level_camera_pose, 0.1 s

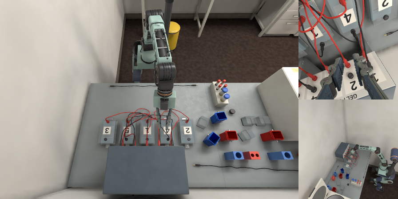R 69 664 184, 2 86 -51, 99 -8 -10, 24. Base. Camera 889, 0 90 44, 100 0 0
R517666296502586449599492490024 B500500500

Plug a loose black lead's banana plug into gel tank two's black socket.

R525670310506592461594482472024
